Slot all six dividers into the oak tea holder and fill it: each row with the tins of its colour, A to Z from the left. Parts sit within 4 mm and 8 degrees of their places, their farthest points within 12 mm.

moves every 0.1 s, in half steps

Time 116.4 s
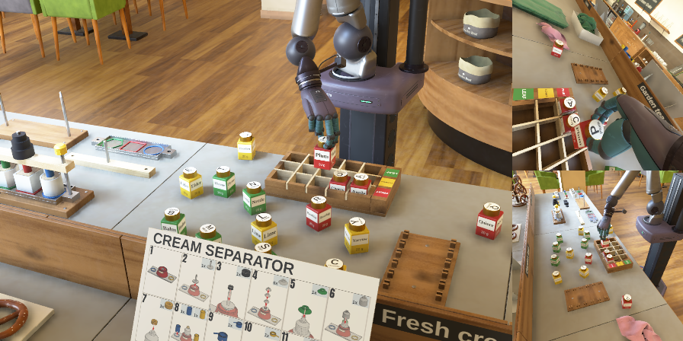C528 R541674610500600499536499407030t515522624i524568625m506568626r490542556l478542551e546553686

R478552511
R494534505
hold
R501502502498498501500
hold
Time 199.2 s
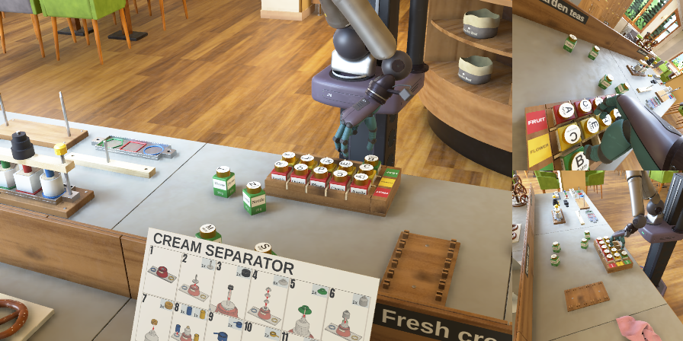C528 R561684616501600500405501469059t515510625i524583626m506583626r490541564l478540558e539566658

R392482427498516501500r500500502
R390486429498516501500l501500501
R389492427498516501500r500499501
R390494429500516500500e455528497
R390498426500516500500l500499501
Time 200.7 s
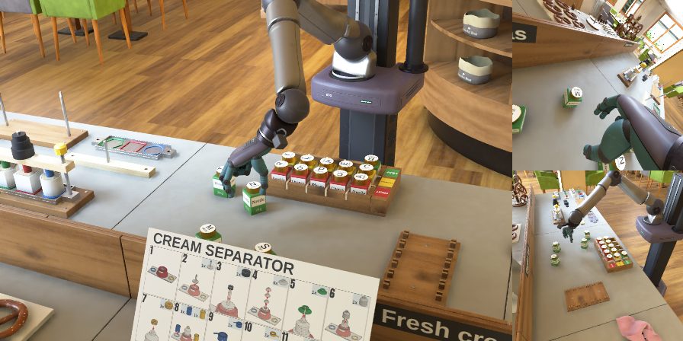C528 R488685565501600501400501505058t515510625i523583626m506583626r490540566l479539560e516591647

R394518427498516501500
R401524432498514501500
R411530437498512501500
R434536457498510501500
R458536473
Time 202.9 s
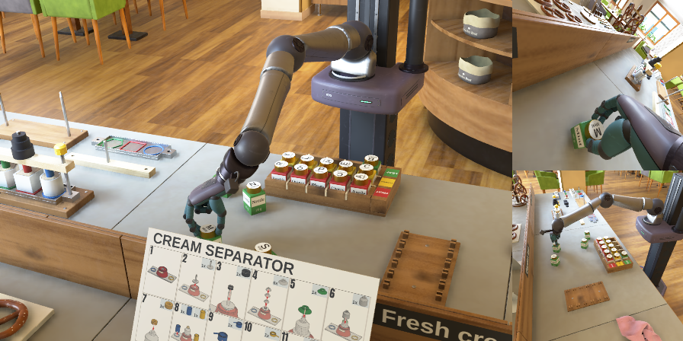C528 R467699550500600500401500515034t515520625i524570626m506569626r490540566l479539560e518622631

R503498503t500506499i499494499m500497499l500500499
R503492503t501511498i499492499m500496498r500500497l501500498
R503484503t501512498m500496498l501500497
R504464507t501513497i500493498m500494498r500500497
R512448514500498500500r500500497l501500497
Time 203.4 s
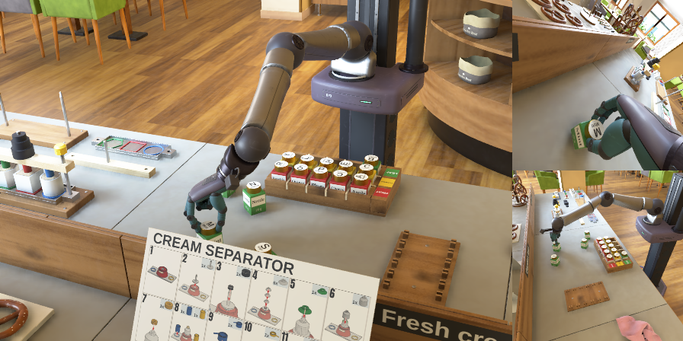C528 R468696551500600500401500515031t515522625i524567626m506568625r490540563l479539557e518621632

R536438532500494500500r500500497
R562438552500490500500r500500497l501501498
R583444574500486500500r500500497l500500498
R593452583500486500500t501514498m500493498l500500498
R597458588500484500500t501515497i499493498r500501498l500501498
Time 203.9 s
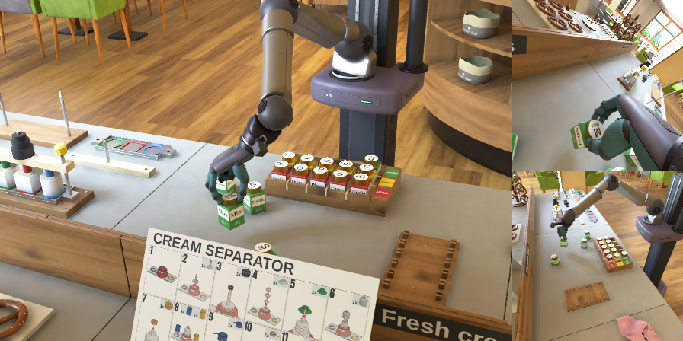C528 R483684563499600499400499507031t515521625i524567626m506568625r491540559l479539553e515598644

R602462586502484499500t501517496i498492498m500492497
R600464588502484499500r499501499l500501499
R602468586502484499500r499501499l500501499
R602470586502484499500
R602472586502484499500
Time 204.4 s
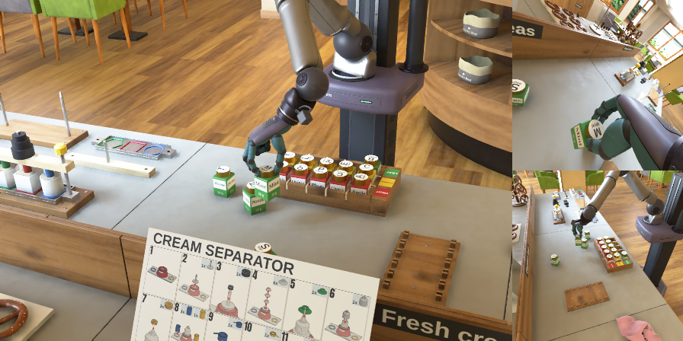C528 R505677582499600500400499494030t515522624i524567626m507567625r490541557l479541552e520578658

R602472589502484499500r500501499l500501499
R603472588502484499500
R603474588502484499500
R602476586502484499500r500502499
R602480586500484500500e554450556
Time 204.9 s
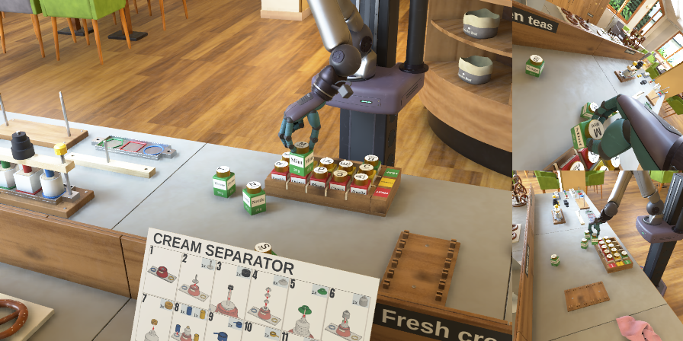C528 R525672599499600500401499483030t515522624i524567626m507567625r490542556l478542551e531564671

R602482586500484500500
R603486588502484499500
R603490588502484499500
R603498588502484499500
R600510585502484499500
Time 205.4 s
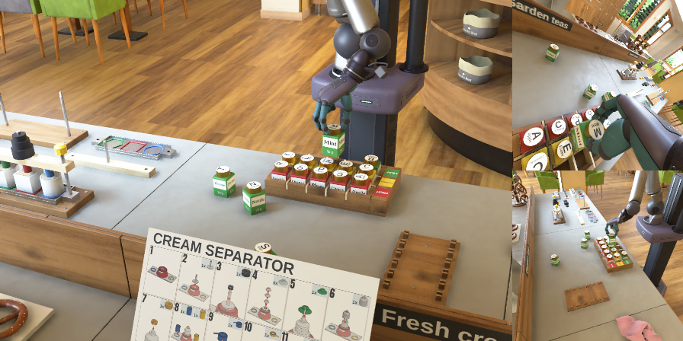C528 R550669620499600500404499470030t515522624i524567626m507567625r490543556l478542551e546554683

R590530576502486499500
R572548562502488499500
R547556539
R523554520500496497500t502514497i499493498m499493498
R508536506t501512498i500494499m499494498
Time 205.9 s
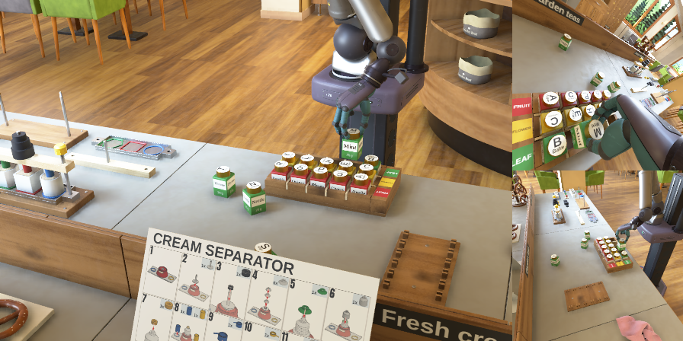C528 R562680630499600500407499464031t515522624i524567626m506567625r490543556l478542551e547556675

hold
hold
hold
R497510503498498501500
R495522504496496501500
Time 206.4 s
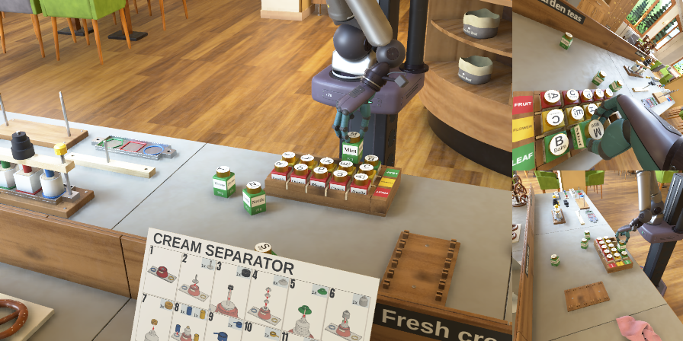C528 R562681630500600500407500464031t515521625i524567626m506567625r490543556l478542551e546557672

R495530504
R498532501
R498534501
R500538503
R500542503
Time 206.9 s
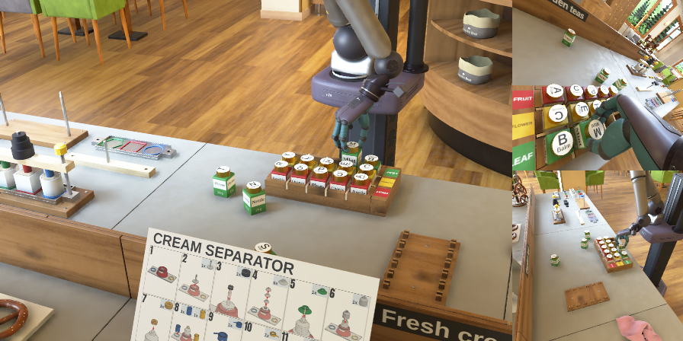C528 R561690630499600498407499462031t515521625i524567626m506567625r490543556l478542551e543563661

R500546503
R498540501e487544442
R500530503
R500516503
hold
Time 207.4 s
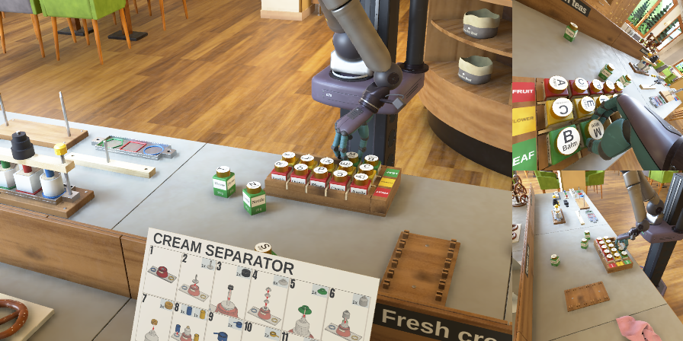C528 R561697630499600498407499462031t515521625i524567626m506567625r490543556l478542551e541571650

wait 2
Rt500506499i499497499m500497499
R498498501t501500500i500499500m500499500
R498496501t500498500i500502500m500502500
R500492503t500496500i500504500m500504500
R500484503t500491500i500514500m500512500r500499502l500499501
R498474501t500489500i500515500m500514500r500496504l501497503
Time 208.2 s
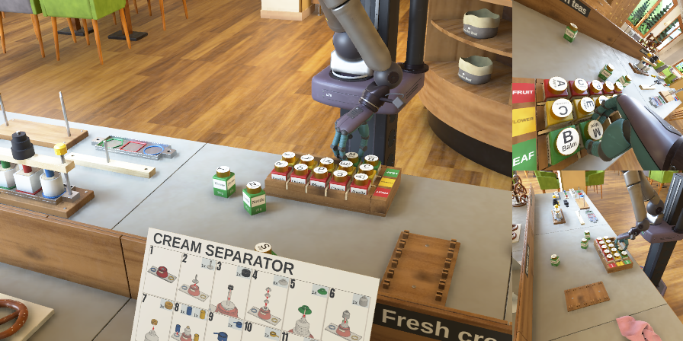C528 R561696630499600498407499462042t515516625i524573626m506573626r490543556l478542551e541570651

R490462498500502500500t500494500r500499505l500499504
R477450491500506500500i500504499r500499503l500499503
R446450478500516500500r500501504l500499505
R415456463499526498500r500500504
R390468453500534500500l501500504
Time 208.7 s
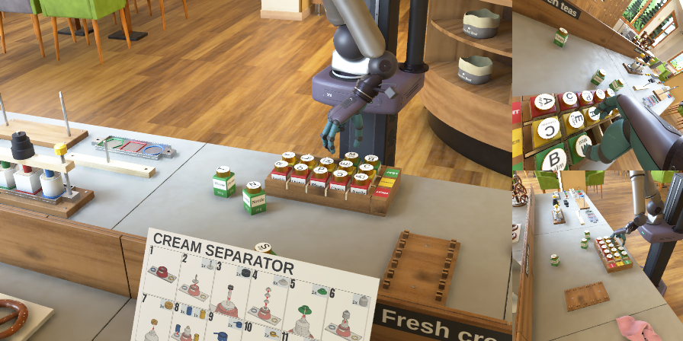C528 R554687627499600498405499470059t515510625i524584625m506584626r490541563l478539558e541561666

R377478448500536500500r500500502
R375488444500536500500e454516514
R374494443500538500500r500499501
R372498444500538500500r500499501
R373502446500538500500
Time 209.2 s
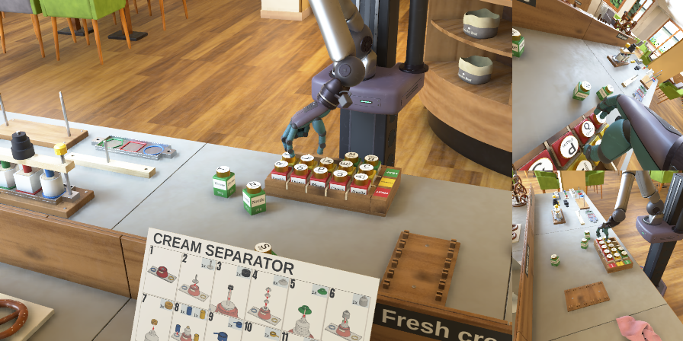C528 R526684614500600499400500498059t515510625i524584625m506584626r490540566l479539560e531564669

R376506446500538500500
R378512445500536500500
R383522448500534500500
R394532454500532500500
R424540468500524500500
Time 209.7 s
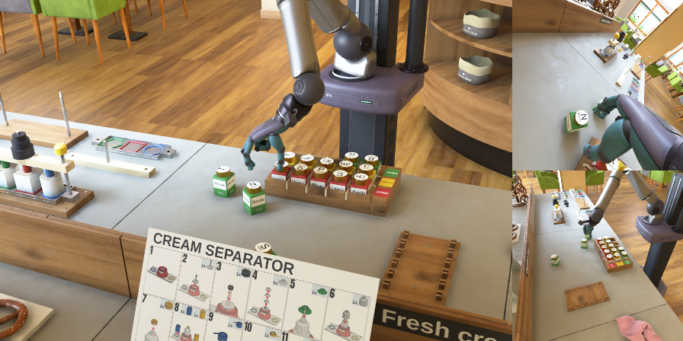C528 R500687602501600500403501525059t515510625i524584625m506584626r490540566l479539560e520576662

R453540480498514501500
R481528493
R493514498
hold
hold
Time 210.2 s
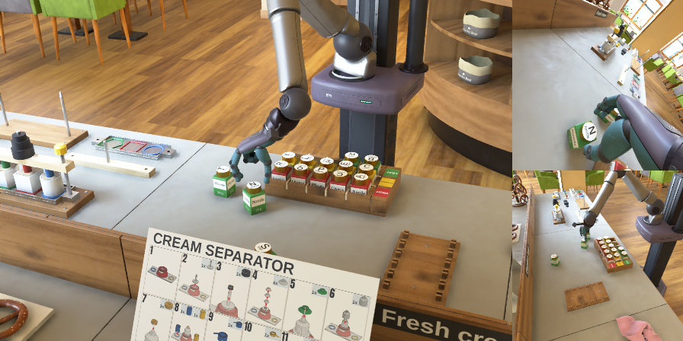C528 R494693599500600500405500531059t515510625i524584625m506584626r490540566l479539560e517581658

hold
R501514502t500505500i499494501m501495500
R501528502
R501536502i500495500m500495500
R500530500t500504500i500494500m500494500
Rt500504500i500494500m500494500
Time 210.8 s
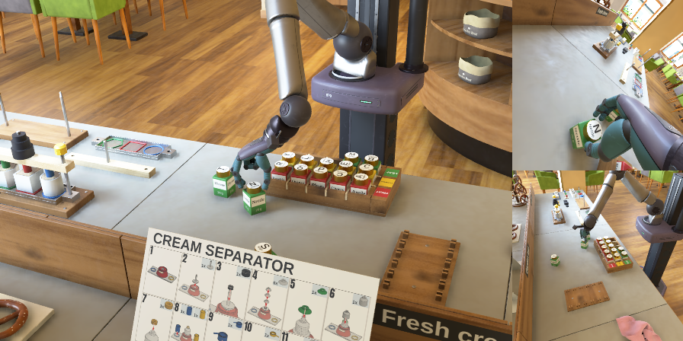C528 R494699599500600500405500531047t515515625i524577626m506577626r490540566l479539560e515584656

R501506502t500504500i500494500m500494500
Rt500504500i500493500m500494500
R501502502t500505500i500493500m500494500
Rt500505500i500499500m500494500
Rt500501500m500494500
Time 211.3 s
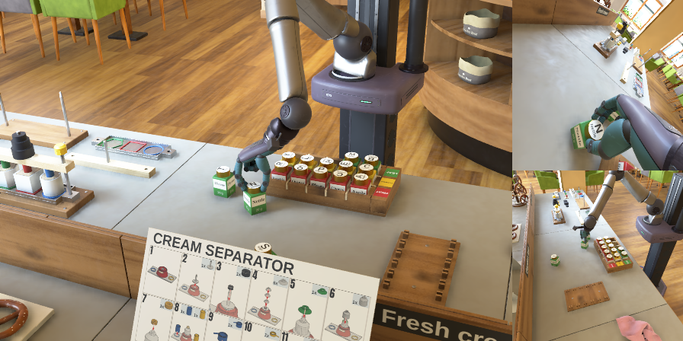C528 R494699599500600500405500531034t515520625i524570626m506568626r490540566l479539560e515585655

R501500502t500504499i499494499m500498499
Rt501510498i499492498m500496498r500500498l500500498
R501492502t501516497i499491498m500494498r500500497
R501482502t501515497m500494498r500500497l501500497
R500462503r500500497
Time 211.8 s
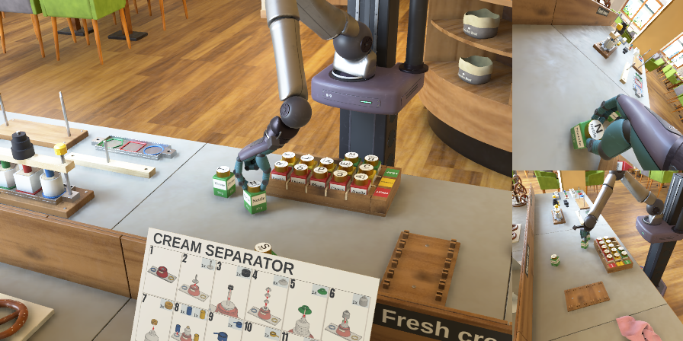C528 R494698599500600500405500531031t515521625i524567626m507567625r490540563l479539557e516584656

R504440505r500500497l501501498
R513414512501496502500r500500497l500500498
R526394520501490502500
R549392535501482502500t501515497i499492498m499493497r500501497l500500498
R569402549500476500500l500501498
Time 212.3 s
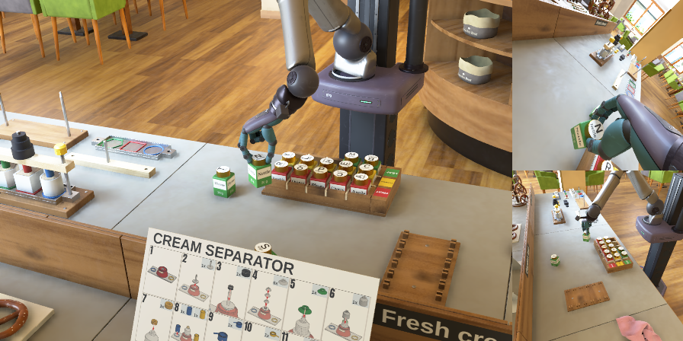C528 R498680602499600500403499526031t515521624i524567626m506567625r490540559l479540554e522572665

R588424561500470500500r500501498l500501498e562424581
R599444568502466499500r499501498l500501498
R606464573502462499500
R610476574502460499500
R611486576500460500500m500494498r500502499l500501499
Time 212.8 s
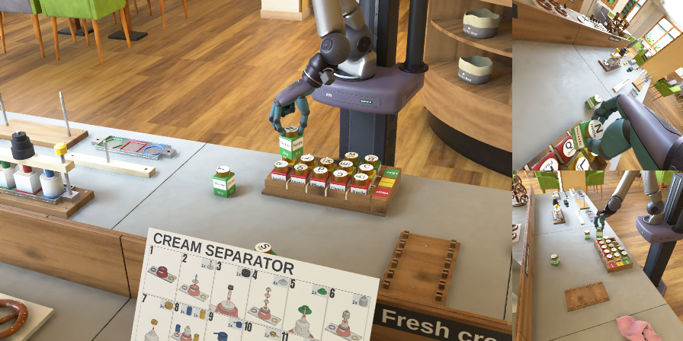C528 R522668617499600500400499497031t515521625i524567626m506567625r490542556l478541552e539556683

R611494576500460500500
R611506576500460500500
R607518574502462499500
R595538566502468499500
R576556553502474499500
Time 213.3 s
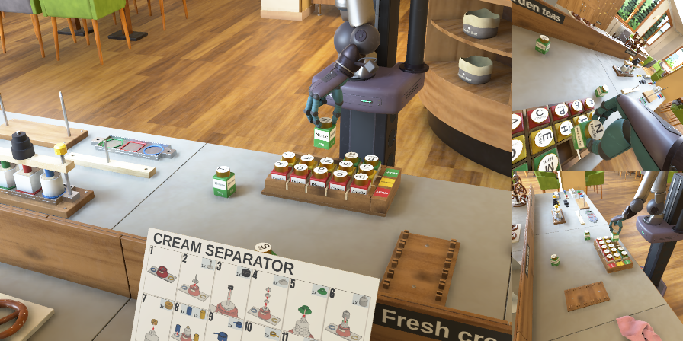C528 R545672633498600500405498469031t515521625i524567626m506567625r490543556l478542551e563549696

R547562533502482499500
R522556516
R505536503
hold
hold
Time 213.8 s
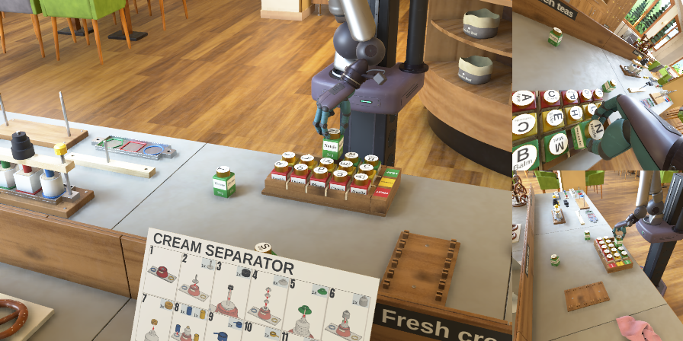C528 R549681636499600501407499464031t515521625i524567626m506567625r490543556l478542551e549553684

hold
R498512501497498497500
R497524500495496497500
R497534503
R498534501496498498500
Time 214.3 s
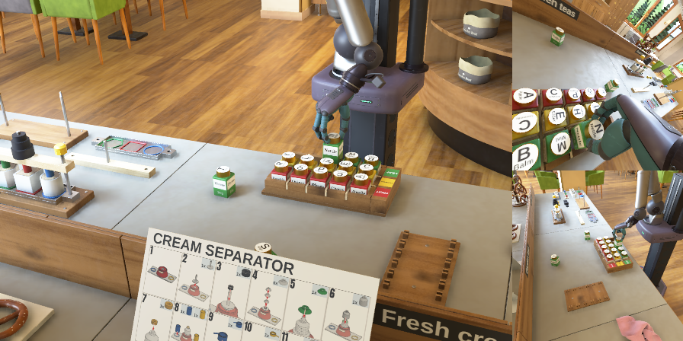C528 R549684636500600498407500462031t515521625i524567626m506567625r490543556l478542551e545555680

R498536501
R498538501
R500542503
R501546502e455554427
R501540502
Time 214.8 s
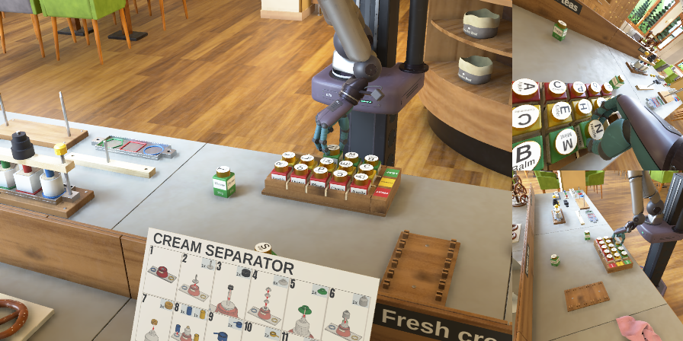C528 R549694636501600498408500462031t515521625i524567626m506567625r490543556l478542551e536564665

R500530503
R500516503
R500506503
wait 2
Rt501508499i499496499m500497499
R500498503t500501500i500500501m500499500
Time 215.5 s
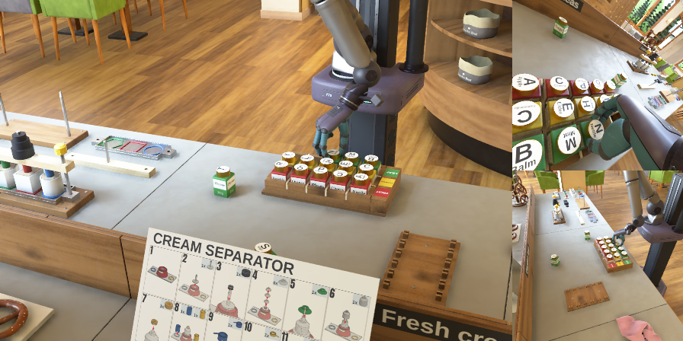C528 R549697636501600497408500462031t515521624i524567626m506567625r490543556l478542551e533568660

R500496503t500498500i500502500m500502500
R500494503t500496500i500504500m500504500
R500486503t500491500i500513499m500512500r500499502l500499501
R500474500t500488500i500515500m500514500r500496504l501498505
R498460494500498500500t500494500r500499505l500499503
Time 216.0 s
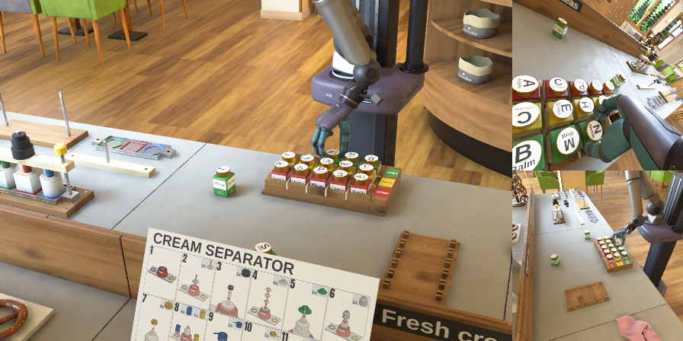C528 R549695636501600498407500462052t515512625i524579626m506579626r490541558l478541553e534566663

R491448484500496500500i500504500r500499503l501499505
R476446454500488500500r500501504l501499504
R463448424500480500500
R452460399500474500500r500500503l500500502e493490538
R447470387500470500500r500500502e472506511
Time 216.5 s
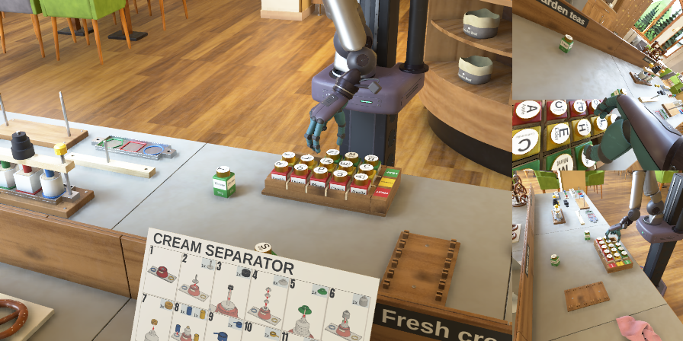C528 R544684624501600498412500453058t515510625i524583626m506584625r490541564l479539558e540557678

R444482384500470500500l500500501e457520490
R443488383500470503500r500499501e452528478
R443492383498470501500r500499501e449536472
R443496383498468501500e447540467
R443500383498468501500e447544464
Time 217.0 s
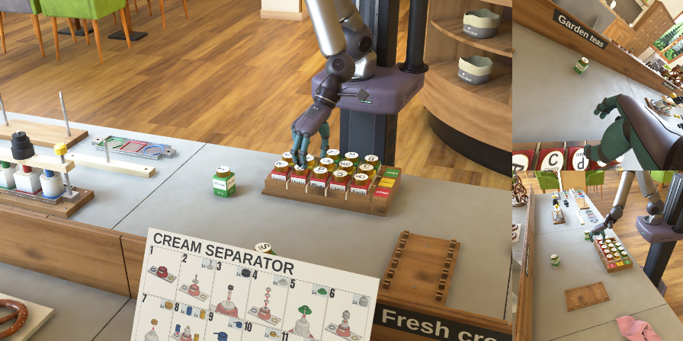C528 R531682598501600499425500434058t515510625i524583626m506584625r490540566l478539559e530563674

R444502384498468501500e446550459
R446504383500470500500e449556457
R446504383500470500500e449560454
R446506383498470501500e450568451
R447506381498468501500e448576452
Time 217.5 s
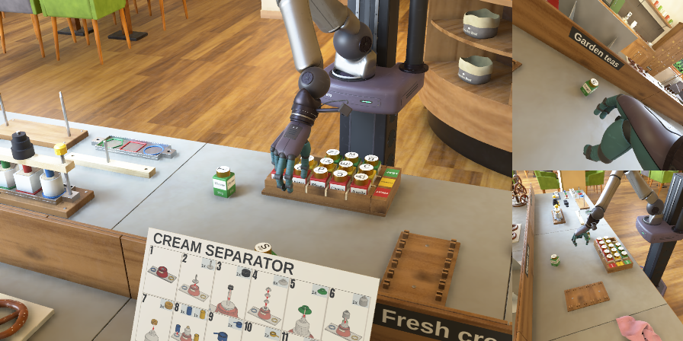C528 R519682571501600500443500418058t515510625i524583626m506584625r490540566l478539559e518576664

R447510381498468501500
R447512381500468500500
R447516381500470500500
R449518383498470501500
R451526392498472501500
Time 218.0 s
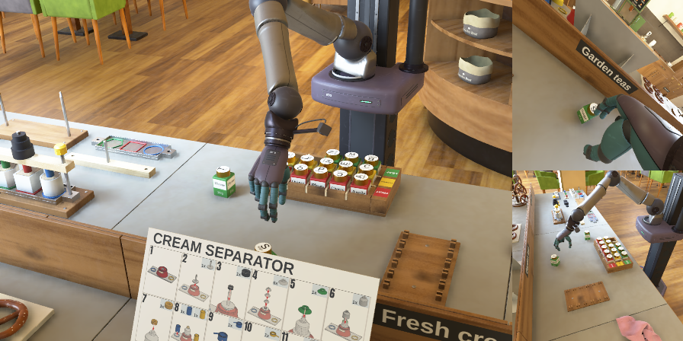C528 R507685545500600500464500407058t515510625i524583626m506584625r490540566l478539559e508597653

R456534403498474501500
R468540430500480500500
R482540455500488500500
R494528481
R500514494
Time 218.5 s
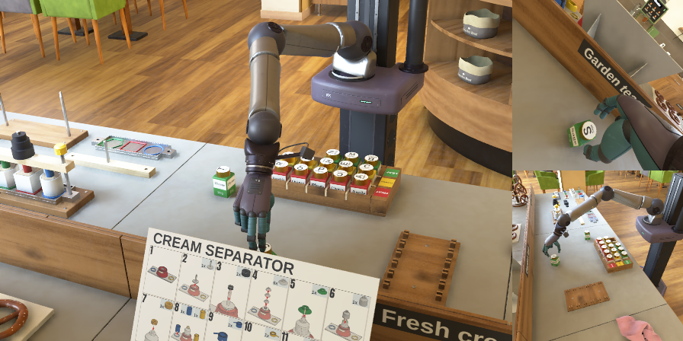C528 R499692530500600501476501403058t515510625i524583626m506584625r490540566l478539559e506617643

hold
hold
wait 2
R503498500
R504498502
hold
